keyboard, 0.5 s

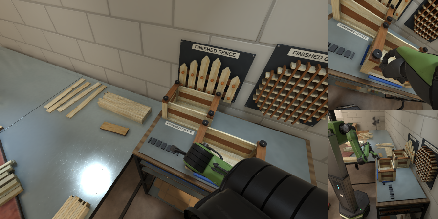R 130 638 279, -10 99 -11, 61 15 78, 0, tips 33 78 94, 28 110 121, 6 40 64, -10 38 58. Base. Head -35 47. Camera 1686, 0 73 68, 100 0 0

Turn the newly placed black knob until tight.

> a2 r29 w1 i2 e2
